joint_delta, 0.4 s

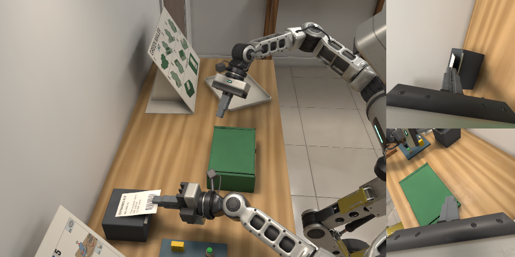R joints 115 40 -106 83 -55 55 -25, 564 -105 991, 32 59 -75, 88 -48 0, 0. L joints 78 47 -76 86 -158 32 -26, 705 240 962, 97 -16 -20, -21 -1 -98, 0. Torso joints 274. Base. Camera 523 795 1688, 11 -76 -64, -99 -12 -3

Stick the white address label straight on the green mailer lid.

R499500500500500499500501 L567497494645553668513500 B500500500
